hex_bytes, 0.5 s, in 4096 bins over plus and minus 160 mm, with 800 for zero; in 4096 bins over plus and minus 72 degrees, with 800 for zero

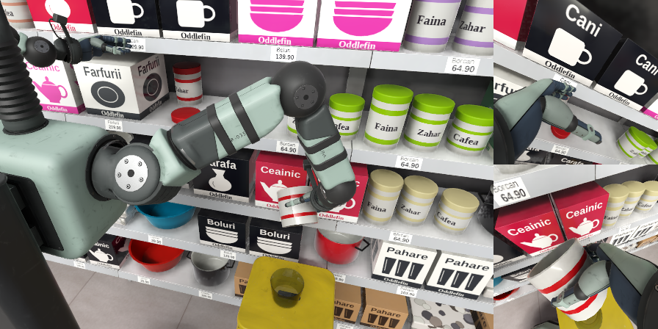R 150 582 690, -64 65 41, 75 41 52, 81, tips 12 -9 103, 17 95 99, 3 93 104, -11 94 100. L -335 206 904, 97 18 14, 13 3 -99, 81, tips 13 10 103, 18 -89 104, 3 -89 105, -11 -90 102. Camera 1522, 0 55 84, 100 0 0

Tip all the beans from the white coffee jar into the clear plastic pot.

2108028B193E6E87F81078008008008008008008008008007FE7E78058007FF7FF800800800000800800800800800800800800800800800800
